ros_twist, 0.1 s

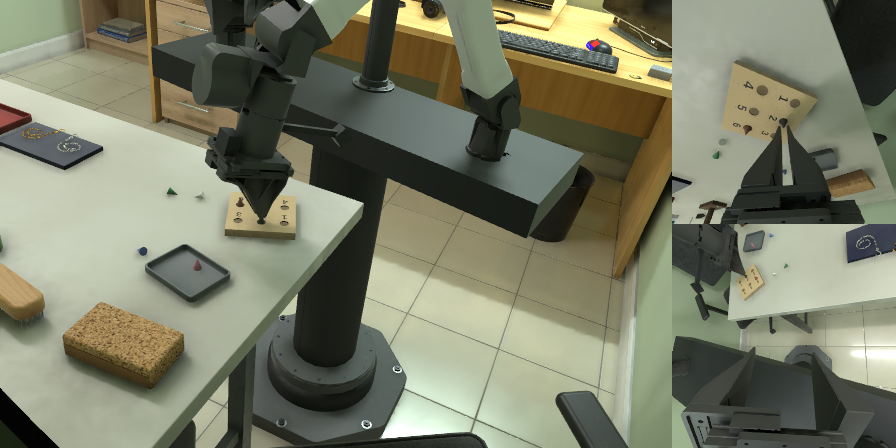R 207 -162 184, 42 45 -79, 9 -89 -46, 75. L 441 126 35, 24 -10 -97, 35 94 -1, 8. Camera 998 587 508, -71 -43 -56, -58 81 11

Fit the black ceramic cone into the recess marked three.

right_twist: {linear: {x: 0.000, y: 0.000, z: 0.000}, angular: {x: 0.00, y: 0.00, z: 0.00}}
right_gripper: {position: 0.075}
left_twist: {linear: {x: -0.010, y: 0.004, z: -0.027}, angular: {x: 0.03, y: 0.07, z: 0.00}}
left_gripper: {position: 0.008}
